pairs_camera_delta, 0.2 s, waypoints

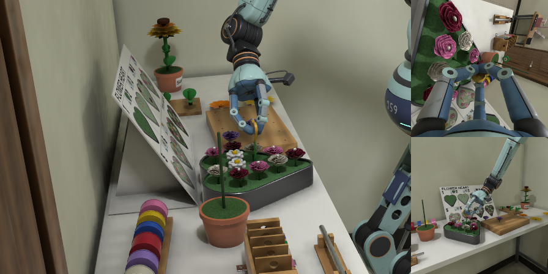R 107 -20 1423, 9 88 -47, -52 -36 -78, 1, tips 0 -8 144, 6 0 145, -9 6 147. Base. Camera 1442, -8 -92 -37

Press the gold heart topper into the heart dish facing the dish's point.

position x=+0 y=+3 z=+1 rotation rx=+0.1 ry=+1.4 rz=+0.6 grip=+27 thumb thumb_x=+0 thumb_y=+21 thumb_z=-14 index index_x=-29 index_y=-13 index_z=-25 middle middle_x=+31 middle_y=-20 middle_z=-27
